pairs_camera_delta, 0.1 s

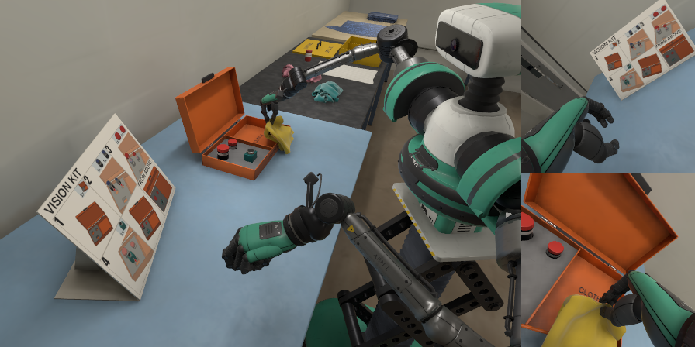R 35 -212 1367, -1 78 63, -85 -33 40, 0, tips 14 37 125, 24 50 126, 6 50 126, -11 43 56, -22 42 51. L -25 177 676, -24 75 61, 97 17 17, 30, tips 15 -24 124, 23 -69 126, 6 -69 125, -10 -40 66, -22 -39 60. Base. Camera 1555, 6 -82 -57

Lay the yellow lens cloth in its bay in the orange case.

R: position x=-33 y=+8 z=+21 rotation rx=+0.3 ry=-0.2 rz=+0.2 thumb thumb_x=+2 thumb_y=+20 thumb_z=-7 index index_x=-2 index_y=-10 index_z=-4 middle middle_x=-1 middle_y=-9 middle_z=-5 ring ring_x=+0 ring_y=+0 ring_z=+0 little little_x=+0 little_y=+0 little_z=+0 | L: position x=+0 y=+0 z=+0 grip=+1 thumb thumb_x=+0 thumb_y=+0 thumb_z=+0 index index_x=+0 index_y=+0 index_z=+0 middle middle_x=+0 middle_y=+0 middle_z=+0 little little_x=+0 little_y=-1 little_z=+0 | base forward=+0 left=+0 turn_left=+0.0
